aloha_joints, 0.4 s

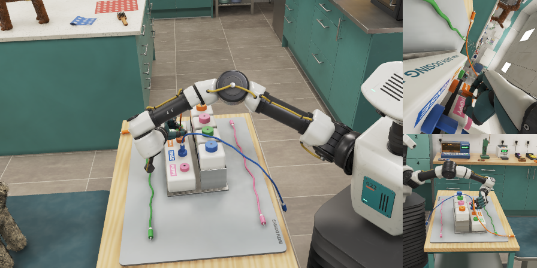R joints -31 126 62 -105 113 -139, 271 -648 972, -96 7 -26, -8 -100 0, 2, tips 19 34 106, 18 57 108, 7 45 62, -10 44 55, -22 42 50. Torso joints 186. Base. Camera 928 319 1741, -50 -66 -57, -78 62 -3
[-0.539, 2.198, 1.081, -1.840, 1.979, -2.425, 0.02, 0.019, 0.034, 0.106, 0.018, 0.057, 0.108, 0.007, 0.045, 0.062, -0.010, 0.044, 0.055, -0.022, 0.042, 0.050, 0.186, 0.000, 0.000, 0.000]

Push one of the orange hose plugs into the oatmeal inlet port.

[-0.557, 2.202, 1.058, -1.826, 1.960, -2.429, 0.00, 0.020, 0.045, 0.101, 0.021, 0.045, 0.101, 0.007, 0.045, 0.063, -0.010, 0.044, 0.055, -0.022, 0.042, 0.050, 0.186, 0.000, 0.000, 0.000]
